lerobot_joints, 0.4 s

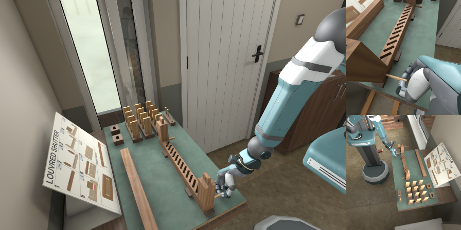R joints -69 40 127 -14 89, 204 461 33, -43 55 -71, 85 -2 -53, 0, tips 18 35 106, 19 54 107, 7 45 63. Torso joints 653. Base. Camera -108 751 649, 79 -31 -53, -40 -92 -5
{"j1.pos": -68.6, "j2.pos": 39.8, "j3.pos": 127.3, "j4.pos": -14.4, "j5.pos": 89.1, "grip.pos": 0, "thumb_x.pos": 17.9, "thumb_y.pos": 34.6, "thumb_z.pos": 106.3, "index_x.pos": 18.9, "index_y.pos": 53.7, "index_z.pos": 107.5, "middle_x.pos": 6.5, "middle_y.pos": 44.7, "middle_z.pos": 63.0, "t1.pos": 652.5, "forward.pos": 0.0, "left.pos": 0.0, "turn_left.pos": 0.0}

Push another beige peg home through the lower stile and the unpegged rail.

{"j1.pos": -69.3, "j2.pos": 40.7, "j3.pos": 124.2, "j4.pos": -12.0, "j5.pos": 89.9, "grip.pos": 0, "thumb_x.pos": 19.1, "thumb_y.pos": 39.7, "thumb_z.pos": 104.2, "index_x.pos": 19.9, "index_y.pos": 48.8, "index_z.pos": 104.7, "middle_x.pos": 6.5, "middle_y.pos": 44.7, "middle_z.pos": 63.0, "t1.pos": 652.5, "forward.pos": 0.0, "left.pos": 0.0, "turn_left.pos": 0.0}
